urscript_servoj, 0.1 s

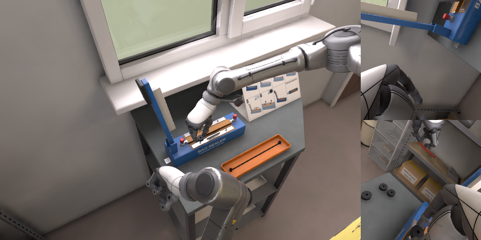R joints 66 46 -80 97 103 -45 -45, 598 -76 820, 0 0 -100, -12 99 0, 9, tips 16 32 134, 17 67 135, 7 49 68, -11 47 60. L joints 9 12 -50 126 -41 -111 19, 450 171 872, 10 57 -82, -100 7 -7, 9, tips 17 -33 122, 19 -69 123, 6 -47 80, -11 -44 71. Torso joints 731. Base. Camera 152 238 1506, 60 -32 -73, -52 -85 -5
servoj([1.1605, 0.8007, -1.4026, 1.6893, 1.7922, -0.7865, -0.7908]) # right
rq_move(233) # right
set_thumb([0.016, 0.032, 0.134]) # right
set_index([0.017, 0.067, 0.135]) # right
set_middle([0.007, 0.049, 0.068]) # right
set_ring([-0.011, 0.047, 0.060]) # right
servoj([0.1589, 0.2020, -0.8761, 2.2047, -0.7170, -1.9316, 0.3280]) # left
rq_move(234) # left
set_thumb([0.017, -0.033, 0.122]) # left
set_index([0.019, -0.069, 0.123]) # left
set_middle([0.006, -0.047, 0.080]) # left
set_ring([-0.011, -0.044, 0.071]) # left
set_torso([0.731])
set_base([0.000, 0.000, 0.0000])

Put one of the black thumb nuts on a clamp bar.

servoj([1.1598, 0.7998, -1.4047, 1.6911, 1.7878, -0.7834, -0.7863]) # right
rq_move(255) # right
set_thumb([0.016, 0.046, 0.130]) # right
set_index([0.019, 0.054, 0.131]) # right
set_middle([0.007, 0.048, 0.068]) # right
set_ring([-0.011, 0.046, 0.060]) # right
set_index([0.018, -0.068, 0.123]) # left
set_ring([-0.011, -0.044, 0.070]) # left
set_base([0.000, 0.000, -0.0001])
